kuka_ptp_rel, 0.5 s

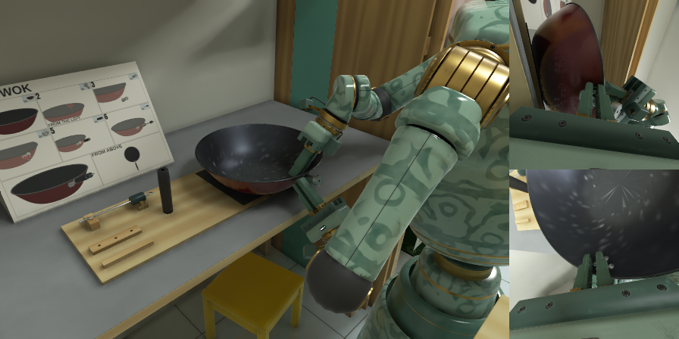R joints 58 -4 -76 109 66 -115 -45, 370 157 98, 35 39 -85, 0 -91 -42, 8. L joints 26 45 -93 103 31 113 -9, 350 171 77, 81 -19 56, -57 -2 82, 7. Torso joints 287. Base. Camera 24 830 537, 49 -71 -50, -82 -57 1

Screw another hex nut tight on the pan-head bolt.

R: PTP_REL {A1 0.00, A2 -0.01, A3 0.01, A4 0.04, A5 0.03, A6 -0.07, A7 0.05}
R: GRIP(6.5)
L: PTP_REL {A1 5.98, A2 -1.09, A3 -7.80, A4 -1.02, A5 -0.68, A6 6.75, A7 26.90}
L: GRIP(22.3)
